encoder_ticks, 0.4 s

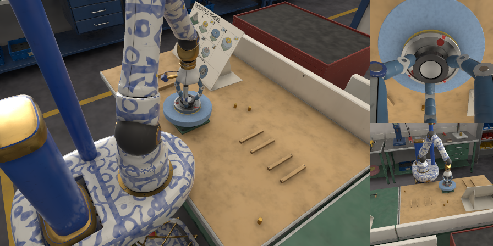R joints -48 23 -9 119 5 38 -12, 362 245 111, 0 -1 -100, 69 73 -1, 52, tips 0 -36 146, 29 19 146, -29 14 146. Torso joints 590. Base. Camera -72 -432 759, 38 61 -70, 85 -53 0
1505,2311,1940,3407,2105,2484,1914,52,0,-36,146,29,19,146,-29,14,146,590,0,0,2048

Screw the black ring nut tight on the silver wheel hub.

1398,2321,1818,3411,2191,2485,2416,37,0,-20,141,17,10,141,-11,9,141,590,0,0,2048
